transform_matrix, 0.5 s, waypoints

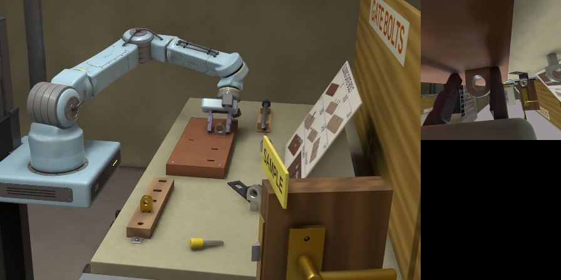R 517 153 47, -1 -61 -79, 100 0 -1, 42. Camera 669 -1487 610, -11 93 -34, 99 13 2
matrix: -0.007 1.000 -0.005 0.517 0.794 0.002 -0.608 0.153 -0.608 -0.008 -0.794 0.047; gripper: 0.042

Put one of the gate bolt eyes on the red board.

matrix: -0.005 1.000 -0.004 0.520 0.796 0.002 -0.606 0.152 -0.606 -0.007 -0.796 0.057
